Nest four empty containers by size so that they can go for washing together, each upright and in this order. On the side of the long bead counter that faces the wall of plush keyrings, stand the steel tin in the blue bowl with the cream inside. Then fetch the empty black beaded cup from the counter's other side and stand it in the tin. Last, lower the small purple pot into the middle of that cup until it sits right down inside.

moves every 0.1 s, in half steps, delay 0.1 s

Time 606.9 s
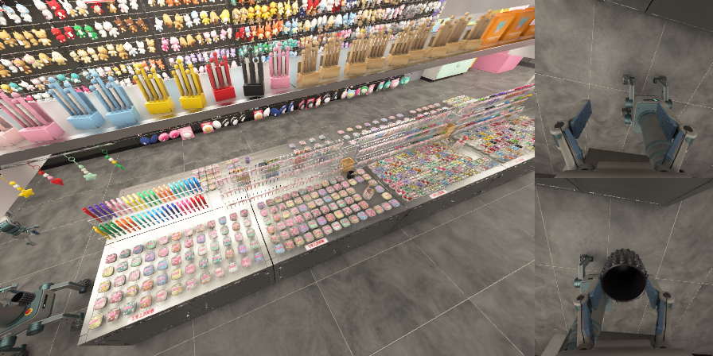C547 R074818302500600500550500414065e068760221 L016818400500600500550500413096e000769439

B513543472
B512541474
B511538475
B510535477
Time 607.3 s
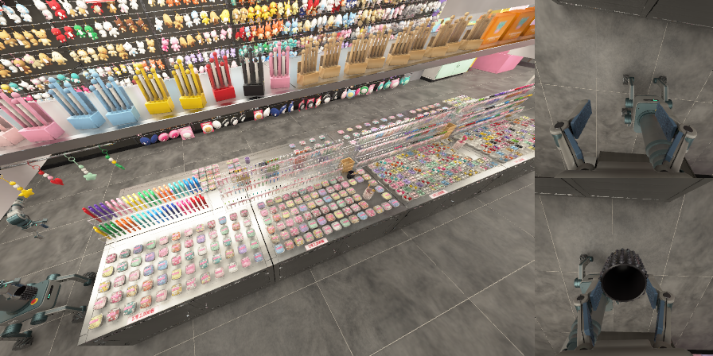C547 R069818310500600500543500410065e057760230 L020818413500600500542500409096e000769458

B509532479
B508529481
B507526483
B506522486
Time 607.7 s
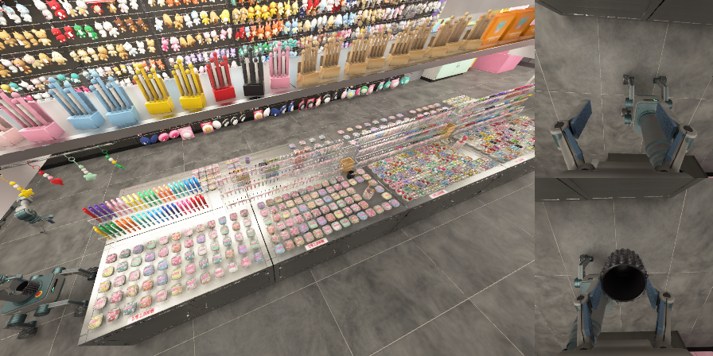C547 R066818317500600500537500407065e049760238 L024818423500600500536500407096e000769472

B505519488
B505516489
B504513491
B503510494
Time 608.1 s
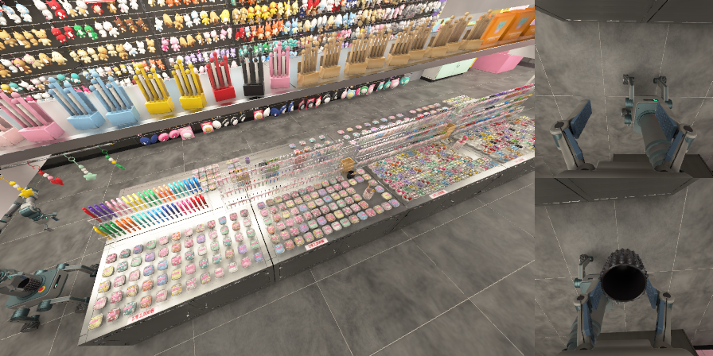C547 R065818321500600500533500406065e044760242 L027818429500600500532500405096e000769480

B502507496
hold
B499502499
B498503498
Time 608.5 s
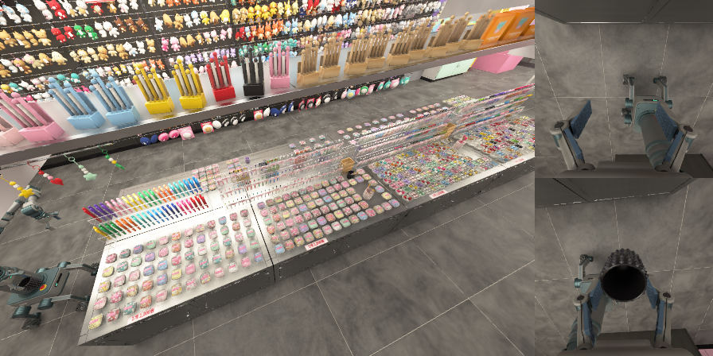C547 R065818323500600500531500405065e043760244 L028818431500600500531500405096e000769483

B498506496
B497510494
B496514491
B495517489
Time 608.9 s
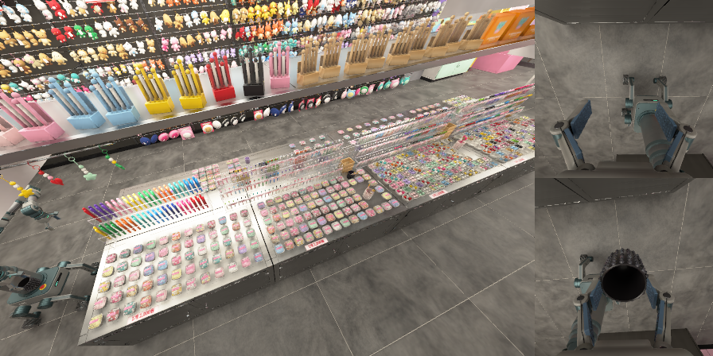C547 R063819322500600500530500405065e040760245 L028818431500600500530500405096e000769485

B494519488
B493522486
B492525484
B491528481
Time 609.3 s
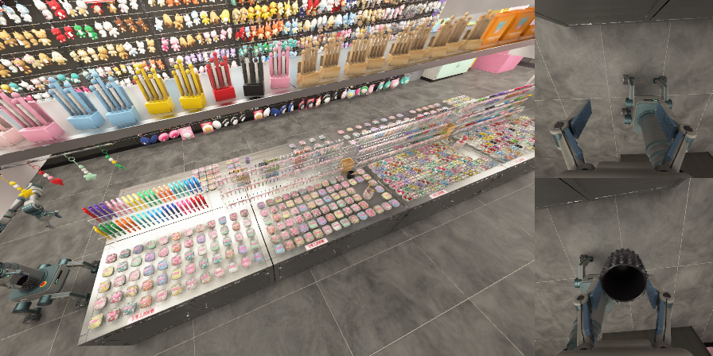C547 R057818326500600500527500404065e031759249 L026818435500600500526500403096e000769491

B490531479
B489534478
B489537477
B488540475
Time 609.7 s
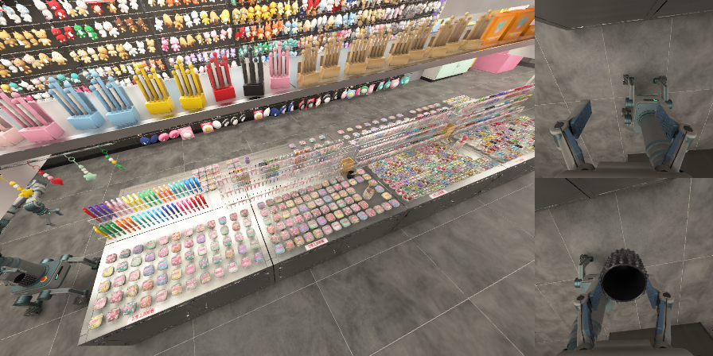C547 R047819330500600500521500402065e017759255 L023818441500600500520500402096e000769501

B487542473
B486545471
B486547469
B485550468
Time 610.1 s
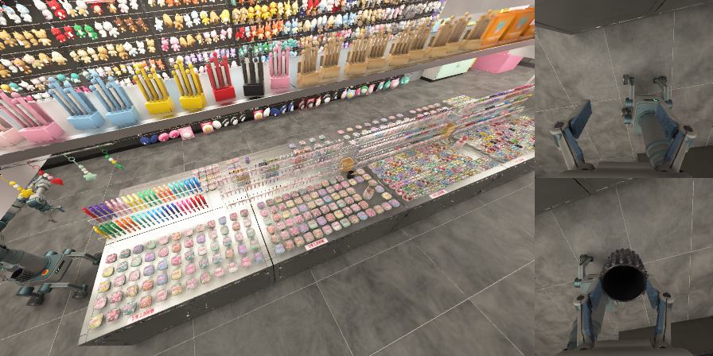C547 R035818337500600500513500401065e000759265 L020818450500600500512500401096e000769514

B484552467
B484554465
B483556464
B483559462
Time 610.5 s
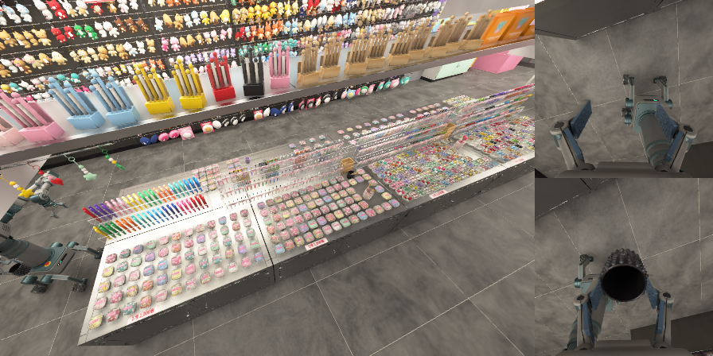C547 R021818347500600500502500400065e000759280 L018818461500600500501500400096e000769530

B482561461
B482562460
B481563460
B481565459
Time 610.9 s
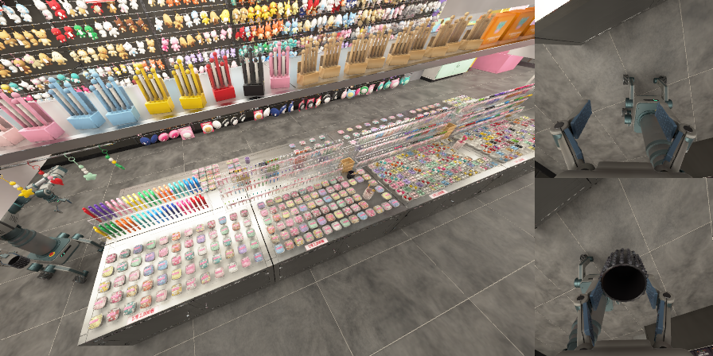C547 R005818361500600500490500400065e000759299 L016818474500600500489500401096e000769547

B481566457
B481567456
B480569456
B480570456
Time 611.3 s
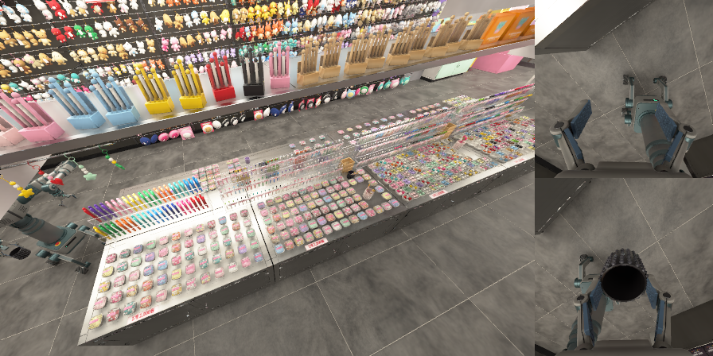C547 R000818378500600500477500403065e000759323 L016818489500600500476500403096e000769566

B480570455
B479571454
B479571454
B479572454
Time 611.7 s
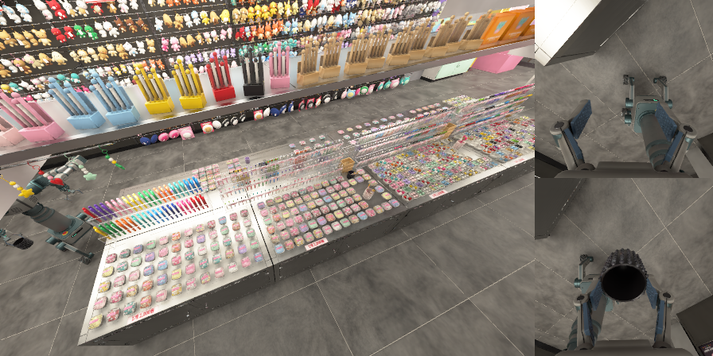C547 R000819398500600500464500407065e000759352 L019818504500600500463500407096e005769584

B479572454
B479572454
B480572454
B480572454
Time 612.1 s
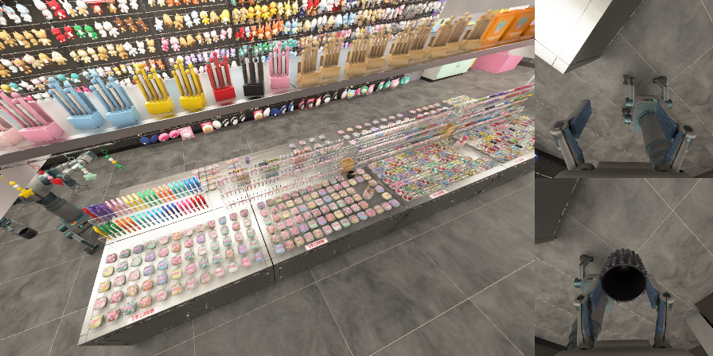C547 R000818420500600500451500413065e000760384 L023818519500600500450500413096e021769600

B479572454
B479571455
B480570455
B480569455
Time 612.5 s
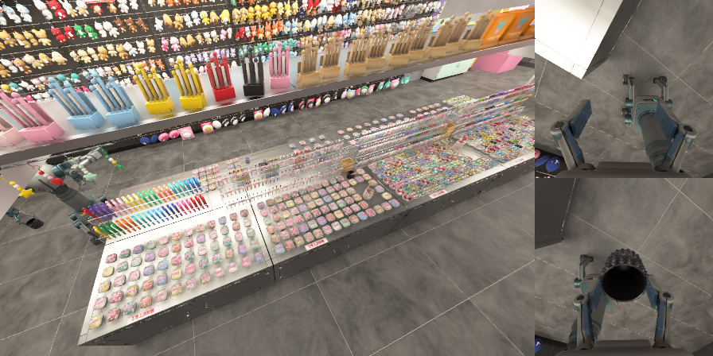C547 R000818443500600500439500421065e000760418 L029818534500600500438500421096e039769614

B480568456
B481567457
B481566458
B481565459
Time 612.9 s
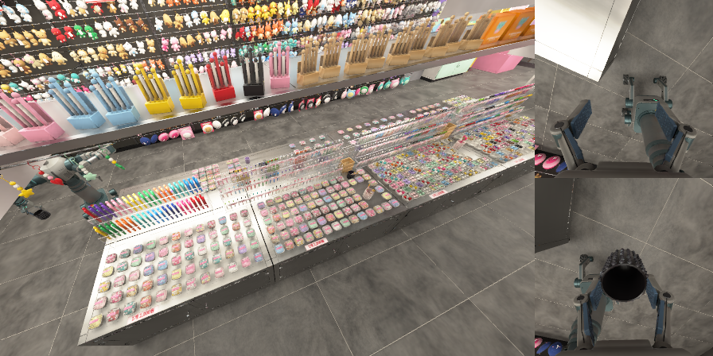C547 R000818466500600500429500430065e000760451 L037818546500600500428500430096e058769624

B481564459
B482562460
B483560462
B483558463
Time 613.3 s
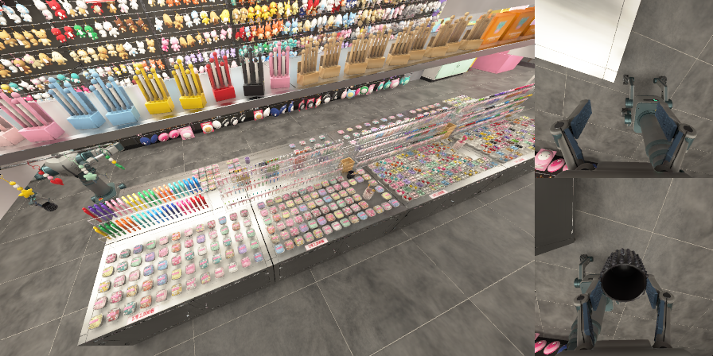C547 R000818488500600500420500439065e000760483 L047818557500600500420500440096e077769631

B483556464
B484554465
B485551467
B485549468
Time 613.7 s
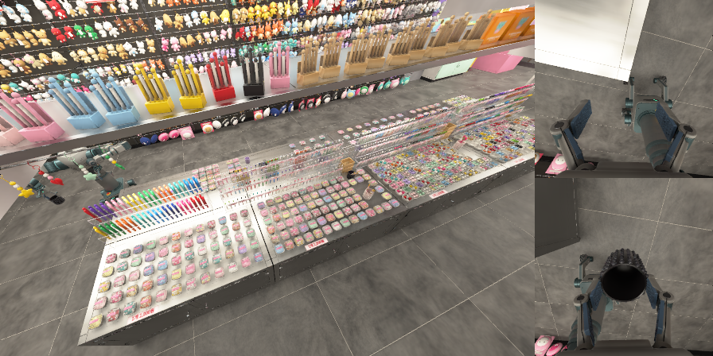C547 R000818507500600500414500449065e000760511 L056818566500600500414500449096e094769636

B485547470
B486545471
B488542473
B488539475
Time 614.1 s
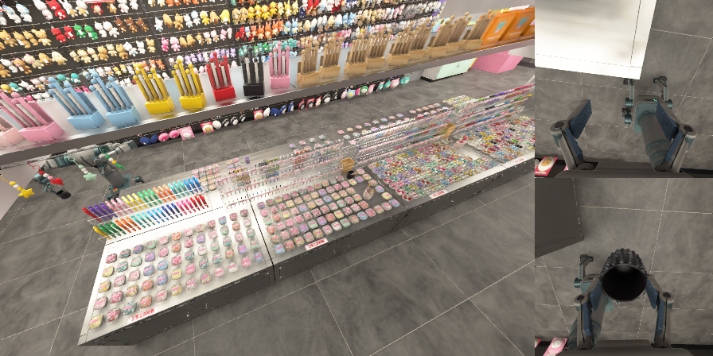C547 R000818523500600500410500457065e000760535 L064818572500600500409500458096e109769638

B489536477
B490534478
B490531480
B491528482
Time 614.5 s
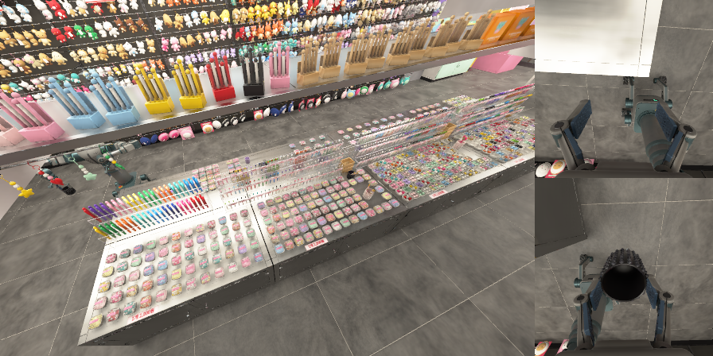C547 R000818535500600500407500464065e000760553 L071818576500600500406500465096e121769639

B492524484
B493521486
B494519488
B495516490
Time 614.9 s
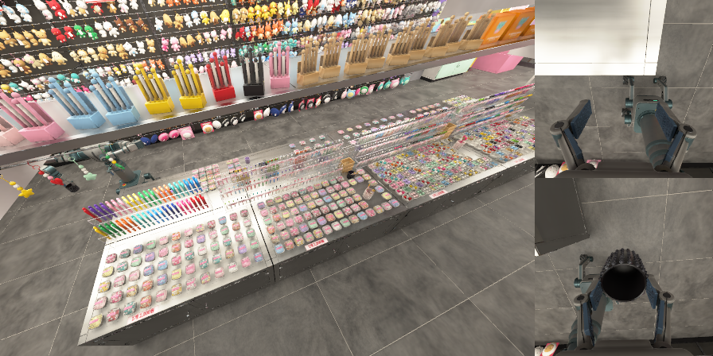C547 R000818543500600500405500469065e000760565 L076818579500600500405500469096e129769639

B496512492
B497509494
B498506496
hold
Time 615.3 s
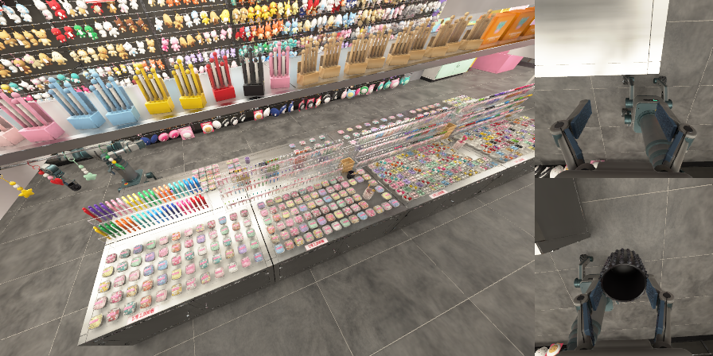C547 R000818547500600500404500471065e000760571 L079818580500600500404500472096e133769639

hold
hold
B500501500
B500504500
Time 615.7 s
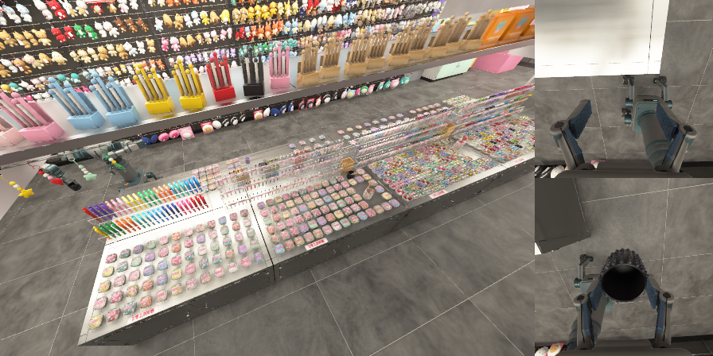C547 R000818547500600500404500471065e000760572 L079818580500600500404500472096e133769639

B500508500
B500513500
B500518500
B501523501
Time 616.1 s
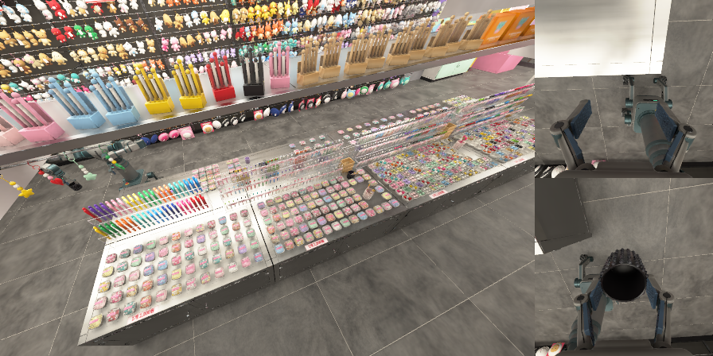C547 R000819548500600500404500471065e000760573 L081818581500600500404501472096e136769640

B501528501
B500533501
B500537501
B501540501
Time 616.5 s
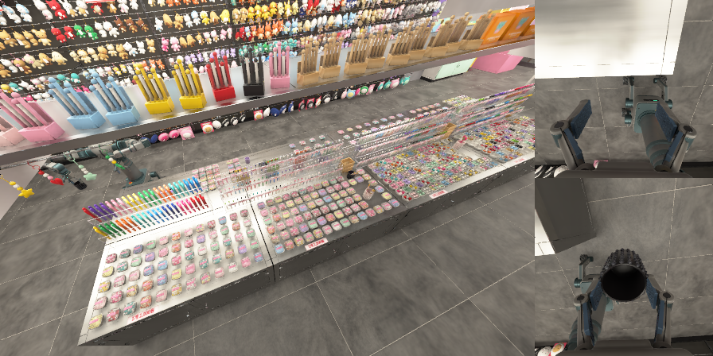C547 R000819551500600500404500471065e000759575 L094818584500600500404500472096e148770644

B501544501
B501549501
B501553501
B501556501
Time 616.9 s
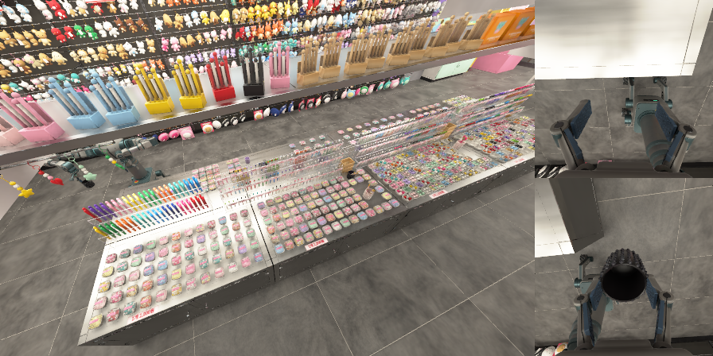C547 R004819556500600500404500471065e000759580 L113818590500600500404500472096e167769650

B501559501
B501561502
B501564502
B501567501
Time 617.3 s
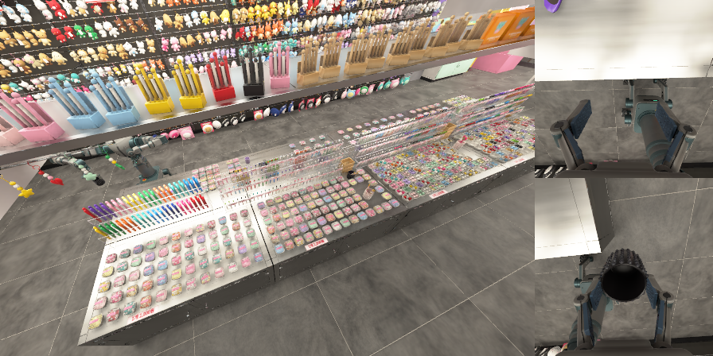C547 R029818563500600500404500470065e000759587 L138818597500600500404500471096e192769657

B501569501
B501570502
B501571502
B501572502
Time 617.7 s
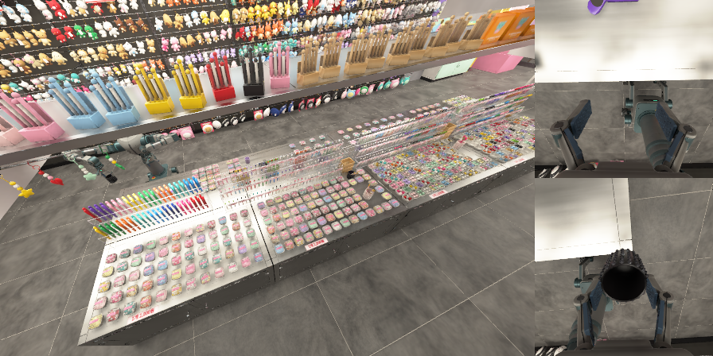C547 R059818572500600500405500470065e000759595 L168818606500600500404500471096e222769667

B501573502
B501573502
B502573502
B502573502
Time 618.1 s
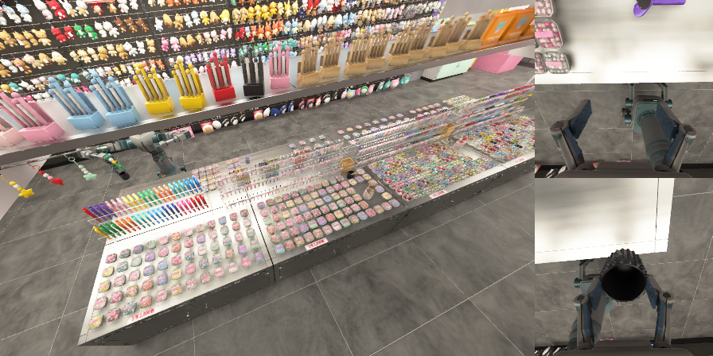C547 R091818581500600500405500470065e014760604 L200818616500600500405500470096e253769676

B501572501
B501571501
B501570502
B501568502
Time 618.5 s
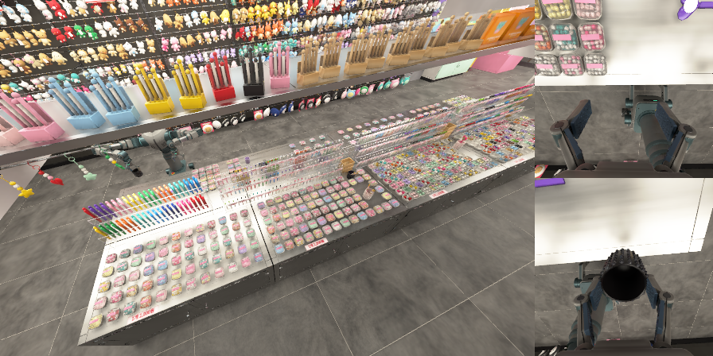C547 R122818590500600500405500469065e045760613 L231818626500600500405500470096e284769686

B501566502
B501563502
B501561501
B501558501
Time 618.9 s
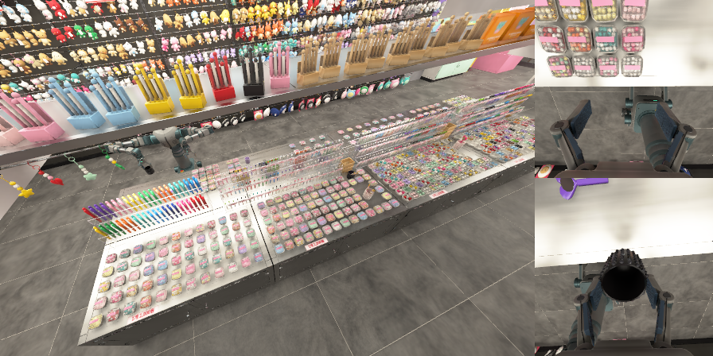C547 R152818599500600500405500468065e074760621 L260818635500600500405500469096e312769696

B501554501
B501551502
B501547501
B501543501
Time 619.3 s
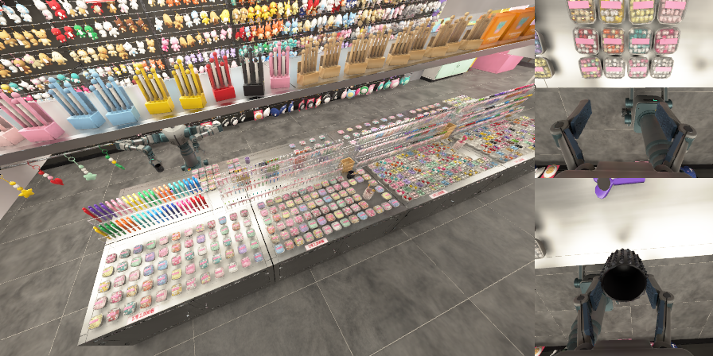C547 R176818606500600500405500468065e098760628 L284818643500600500405500469096e336769704

B500539501
B500535501
B501531501
B501526501
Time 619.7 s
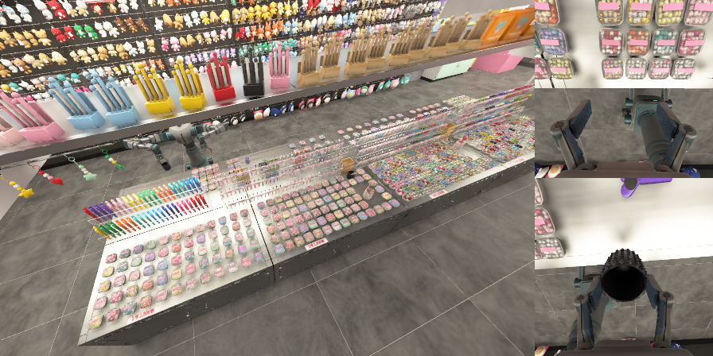C547 R193818611500600500405500468065e115760633 L301818648500600500405500469096e353769709

B500521500
B500516500
B500511500
B500506500
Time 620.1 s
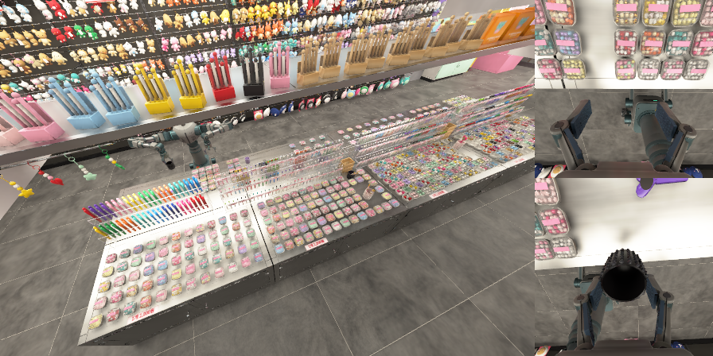C547 R203818614500600500405500468065e124760636 L311818652500600500405500468096e362769712

B500503500
B500504501
B500508500
B500514500
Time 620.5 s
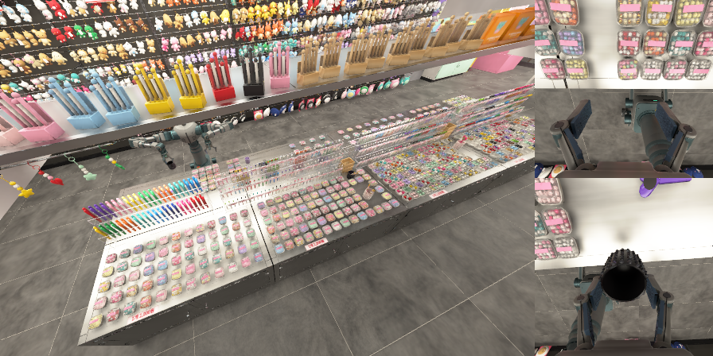C547 R204819615500600500405500468065e126760636 L312818652500600500405500468096e364769713

B501520500
B501525500
B500529500
B500532501
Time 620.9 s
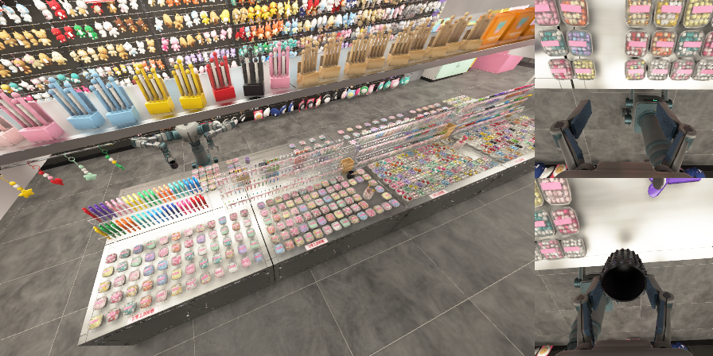C547 R212819617500600500405500468065e135759638 L319818654500600500405500468096e372769716

B501536501
B501541500
B501546500
B501549501
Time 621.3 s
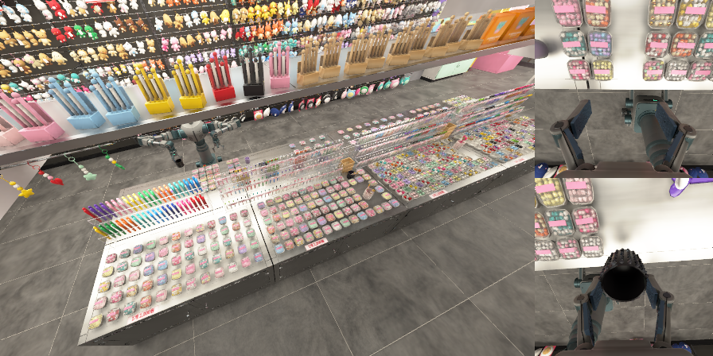C547 R227819622500600500405500467065e150759643 L335818660500600500405500468096e388769721

B501553501
B501556501
B501560501
B501562501
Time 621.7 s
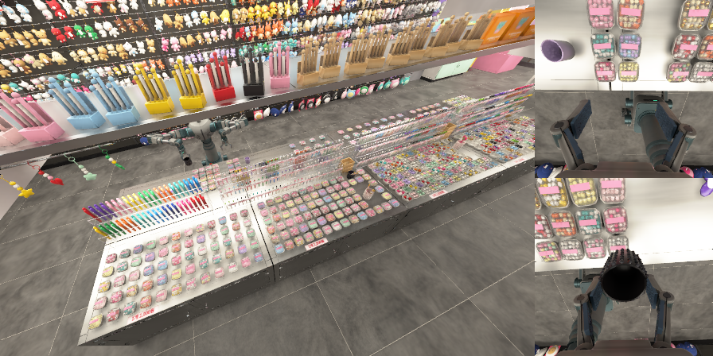C547 R250819629500600500406500467065e173759650 L358818667500600500405500468096e410769729

B501565501
B501567501
B501569501
B501570501
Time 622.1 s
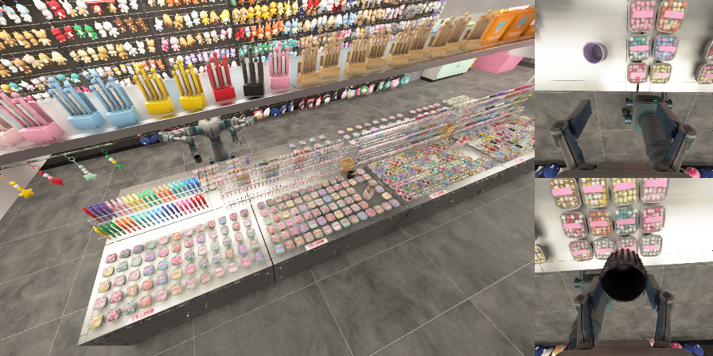C547 R278819638500600500406500467065e200759659 L385818676500600500405500468096e437769738

B501571501
B501572501
B501573501
B501574501
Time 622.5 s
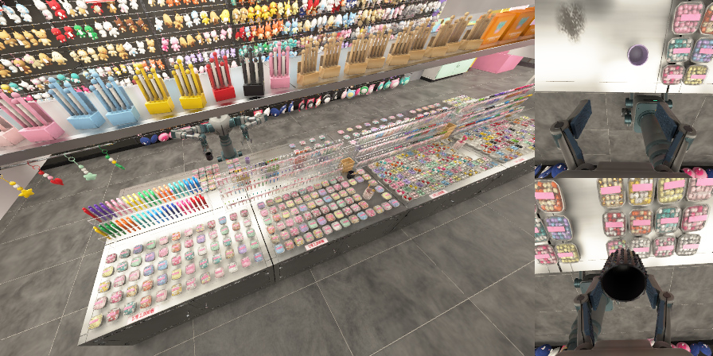C547 R308818648500600500406500467065e230759669 L416818687500600500406500467096e467769748

B501573501
B502572501
B502572502
B501571501
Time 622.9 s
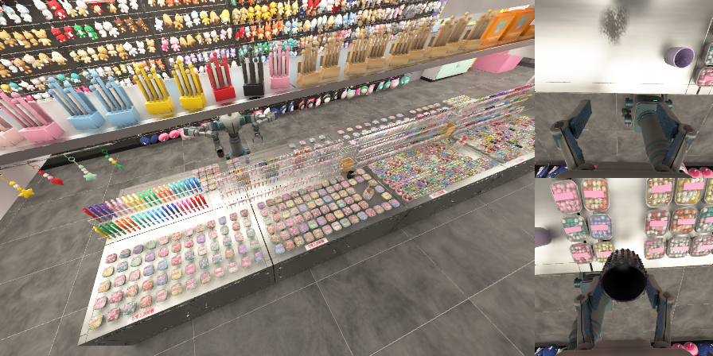C547 R340818658500600500406500466065e261760679 L447818697500600500406500467096e498769759

B501569501
B501567501
B501565501
B501562501
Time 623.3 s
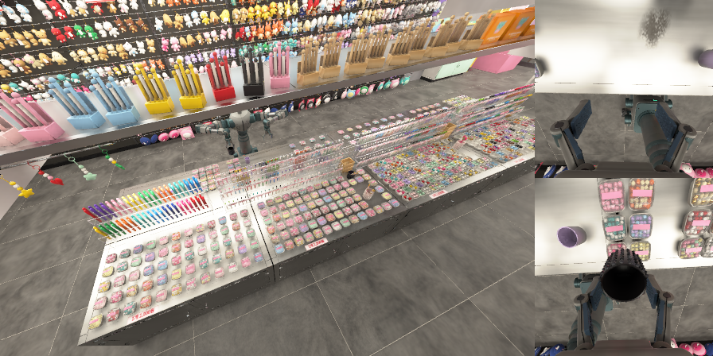C547 R370818668500600500406500466065e291760688 L477818707500600500406500467096e528769769

B501559501
B501556501
B501553501
B501550501
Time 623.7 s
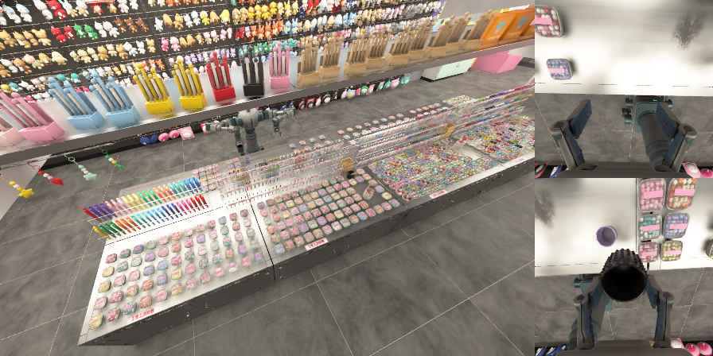C547 R395818677500600500406500466065e317760697 L502818716500600500406500466096e553769778

B501546501
B500542500
B500537500
B501533501
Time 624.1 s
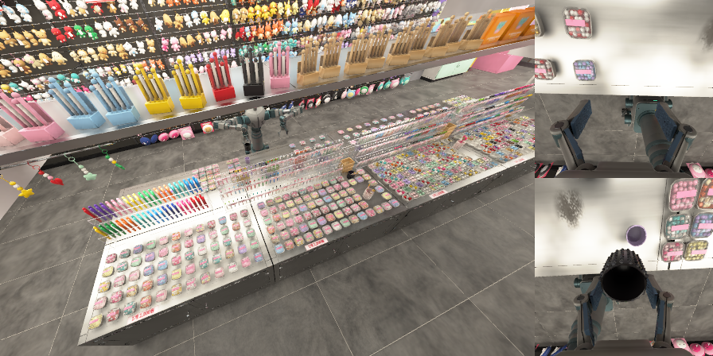C547 R415818684500600500406500466065e336760703 L522818723500600500406500466096e572769785

B501528501
B500524500
B500519500
B500514500
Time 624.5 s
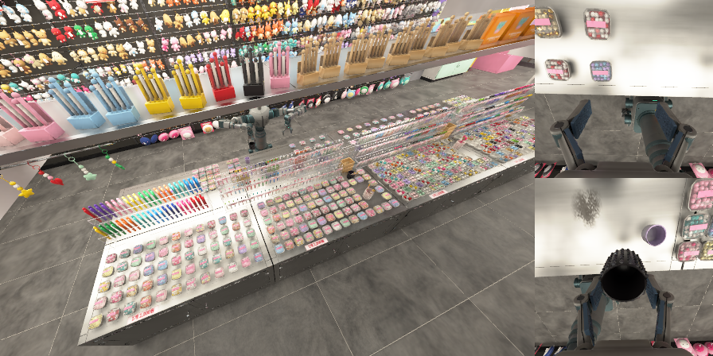C547 R428818688500600500406500465065e349760707 L535818728500600500406500466096e585769790

B500509500
hold
hold
hold
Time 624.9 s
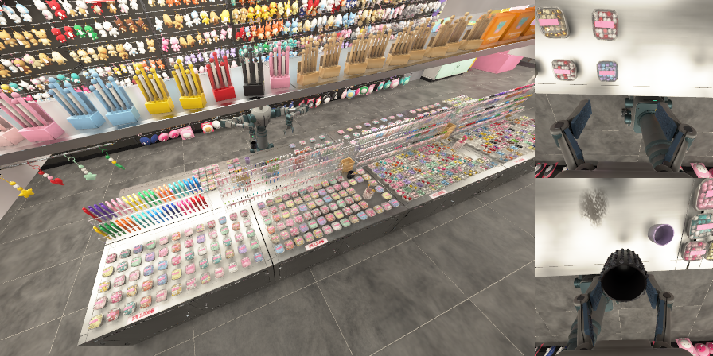C547 R432818689500600500406500465065e353760709 L539818729500600500406500466096e589769791

hold
hold
hold
R512500477
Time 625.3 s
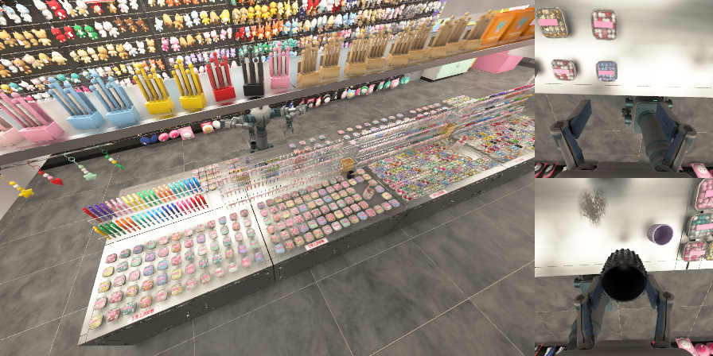C547 R431819689500600500406500465065e353760709 L538818729500600500406500466096e589769791

R527504450
R538508430
R543508418e567500464
R546508411499500498500e570504465
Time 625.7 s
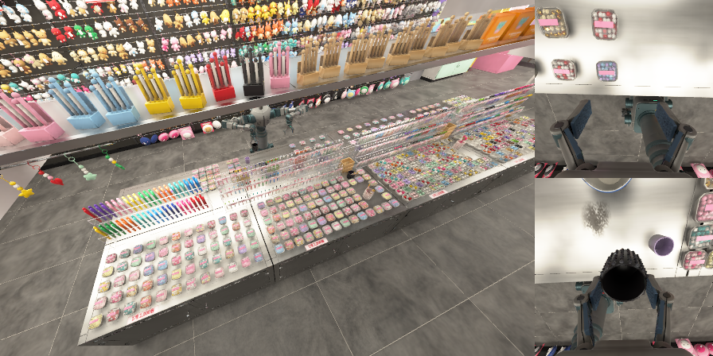C547 R437820679500600500406500465065e360760704 L538818729500600500406500466096e589769791

R548508410e575506466
R546510411
R547510413
R547512413
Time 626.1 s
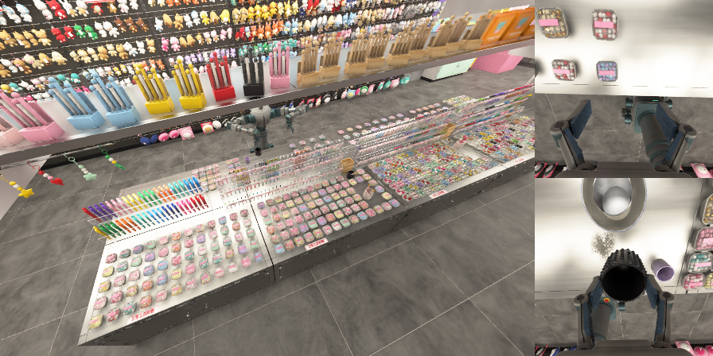C547 R447823659500600501406500465065e376761697 L538818729500600500406500466096e589769791

R546512411499500498500
R544512417e604532480
R537516428e602534485
R522522455e571530491
